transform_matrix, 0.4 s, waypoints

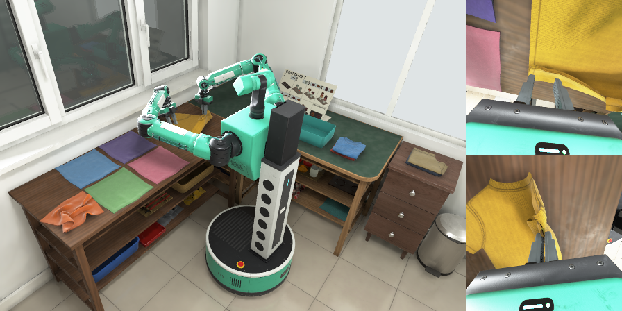R 593 -186 870, -6 -1 -100, -98 -17 6, 4. L 623 59 872, -34 -6 -94, 18 -98 0, 35. Base. Camera -759 1210 1963, 49 -63 -60, -76 -64 5
right matrix: 0.171 -0.984 -0.055 0.593 -0.985 -0.171 -0.006 -0.186 -0.004 0.055 -0.998 0.870; gripper: 0.004
left matrix: 0.921 0.185 -0.342 0.623 0.174 -0.983 -0.063 0.059 -0.348 -0.002 -0.937 0.872; gripper: 0.035
base: 0.000 0.000 0.000

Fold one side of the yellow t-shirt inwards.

right matrix: 0.172 -0.985 -0.011 0.562 -0.985 -0.172 0.001 -0.190 -0.003 0.011 -1.000 0.893; gripper: 0.007
left matrix: 0.921 0.185 -0.342 0.623 0.174 -0.983 -0.063 0.059 -0.348 -0.002 -0.938 0.873
